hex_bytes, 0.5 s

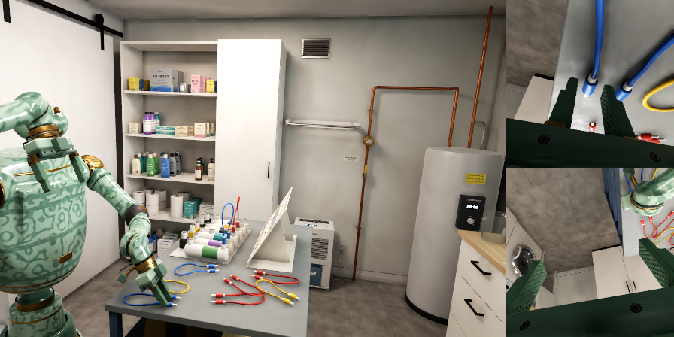R -493 207 844, 41 91 -10, 22 1 97, 110. L -259 618 968, 49 87 -4, 8 0 100, 29. Base. Camera 642, 1 17 98, 100 -4 0

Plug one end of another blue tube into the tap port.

8008008008008008000008387FC875800800800BD9800800800
